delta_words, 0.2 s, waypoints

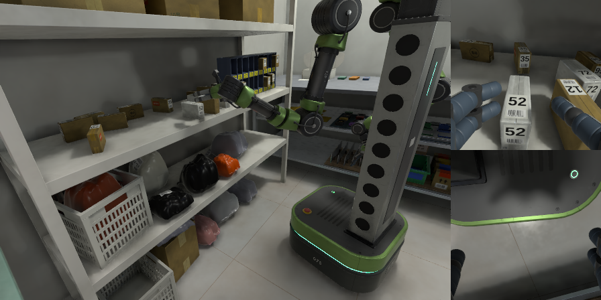R 759 668 1124, 0 100 0, -61 0 79, 126, tips 0 -75 146, 12 74 147, -12 74 147. L -113 190 1010, -75 24 61, 63 1 77, 52, tips 0 36 145, 12 -34 146, -12 -34 146. Base. Camera 1114, -2 41 91, 100 6 0

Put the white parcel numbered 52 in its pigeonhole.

R right 0 tipaway 0 L left 10 down 8 near 7 tipaway 1 ccw 1 tipleft 1 open 1t500500500i500500500m500500500 B500500499
